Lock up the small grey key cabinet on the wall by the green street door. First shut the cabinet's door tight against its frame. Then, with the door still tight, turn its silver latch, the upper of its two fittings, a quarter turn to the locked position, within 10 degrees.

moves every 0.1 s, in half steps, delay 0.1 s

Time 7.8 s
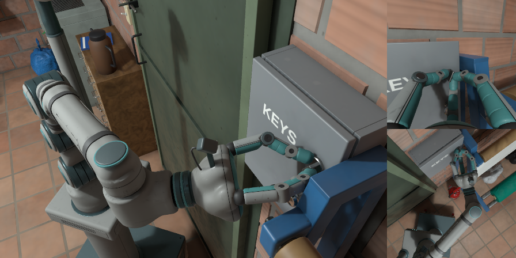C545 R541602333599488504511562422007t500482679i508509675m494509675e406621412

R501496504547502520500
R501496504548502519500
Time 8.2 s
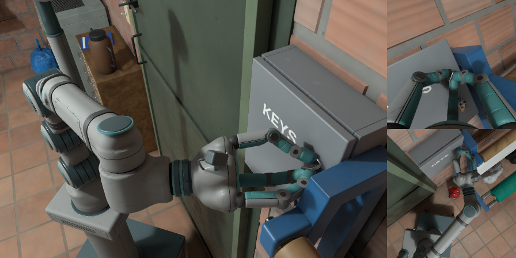C545 R541602333600501503501586449007t500482679i508508675m495509675e406620412

R503494504547504522500
R503494504547502522500
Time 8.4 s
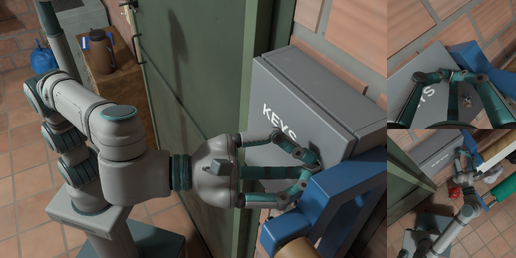C545 R541602333600507503494594465007t500483679i508508675m495509675e407620412

R503494504547502520500
R502494502547504520500
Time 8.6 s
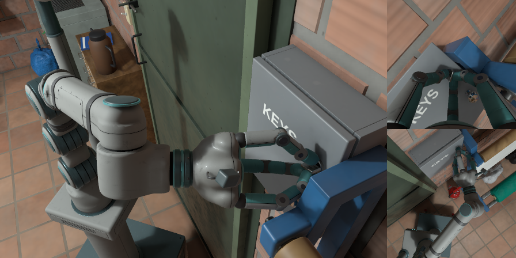C545 R541602333599513505488598482007t500483679i508508675m495509675e409621410

R502494502547504522500
R502492502547504520500
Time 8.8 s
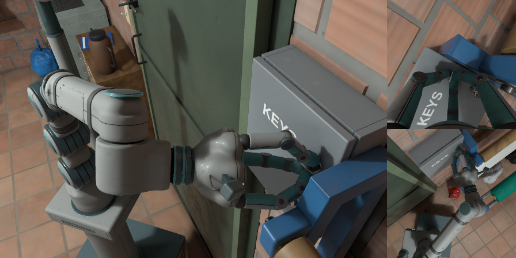C545 R541602333598518507483598496006t500483679i508508675m495509675e410621409

R502494502540504519500
R502494502532504516500
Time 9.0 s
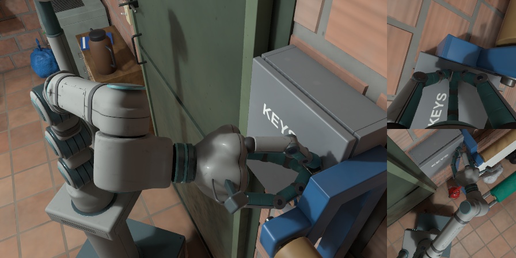C545 R541602334597523509476596513006t500483679i508508675m495509675e412622407

R502496502525502512500
R502496502518502509500
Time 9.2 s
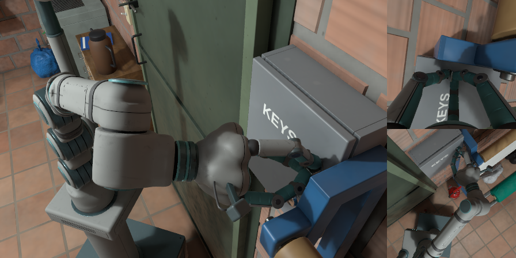C545 R541602334596526512472593525007t500484678i509507676m496511675e415623404

R502496502510502508500m524477475
hold
